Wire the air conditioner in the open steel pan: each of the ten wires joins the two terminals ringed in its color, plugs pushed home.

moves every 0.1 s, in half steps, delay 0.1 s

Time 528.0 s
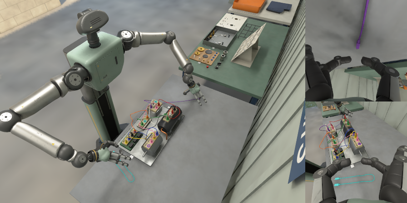C550 R439750381570551550559498419022t500479629i523600631m500519631r477601631e327672378 L584800523550586504479508598022t500521629i523398629m500481630r477402633e521698580

Ri500502498
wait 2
L498506500500502500500
L498516500500504500500
L496526500
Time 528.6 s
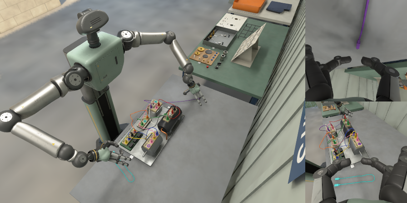C550 R439750381570551550559498419022t500479629i523603629m500519631r477601631e327672378 L583801523550586504480507598022t500521629i523398629m500481630r477402633e521699580

L496532502498502500500
L496532502
L498528502500502500500e503510486
L498524502e505506484
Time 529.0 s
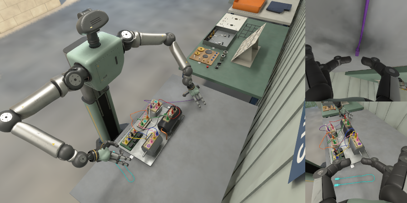C550 R439750381570551550559498419022t500479629i523603629m500519631r477601631e327672378 L583807523550587502482508598022t500521629i523398629m500481630r477402633e521701579

L500516500
L498512502
L498510500
hold
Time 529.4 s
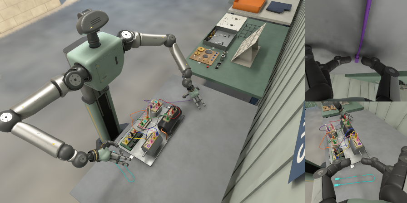C550 R439750381570551550559498419022t500479629i523603629m500519631r477601631e327672378 L583812523550587502482508598022t500521629i523398629m500481630r477402633e521703577

hold
hold
Lt500499500m500501500
Lt500496500m500505500
R498498502
